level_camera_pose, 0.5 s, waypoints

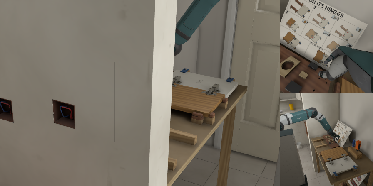R -8 724 1593, -14 95 -27, -88 0 47, 17, tips 15 24 124, 15 69 125, 7 44 74. Base. Camera 825, 1 41 91, 100 -2 0
R498681648486595473412500547017t500500500i500500500m500500500 B500500500

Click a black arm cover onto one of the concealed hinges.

R492689644486595473411500546017t500499500i500499500
